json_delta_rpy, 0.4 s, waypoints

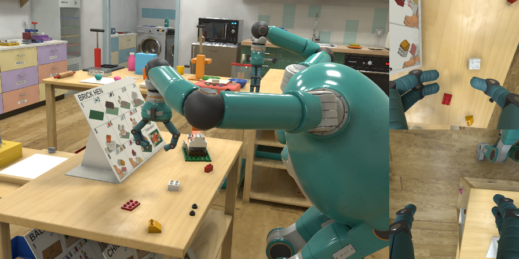R 248 -461 944, 0 1 -100, 0 100 1, 126, tips 0 -75 146, 12 74 147, -12 74 147. L 536 157 842, 0 -1 -100, -100 8 -1, 47, tips 0 34 133, 12 -30 131, -12 -30 131. Base. Camera 286 1335 1251, 11 -95 -28, -99 -13 5

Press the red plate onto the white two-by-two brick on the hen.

{"right": {"position": {"x": 0.0, "y": -0.1, "z": -0.1}, "rotation": {"roll": -0.1, "pitch": 0.0, "yaw": 0.0}}, "left": {"position": {"x": 21.7, "y": 106.1, "z": -24.6}, "rotation": {"roll": 0.3, "pitch": 0.1, "yaw": -7.0}, "grip": 0.36, "thumb": {"thumb_x": 0.0, "thumb_y": -2.1, "thumb_z": -3.7}, "index": {"index_x": 0.0, "index_y": -0.7, "index_z": -0.1}, "middle": {"middle_x": 0.0, "middle_y": -0.7, "middle_z": 0.0}}}
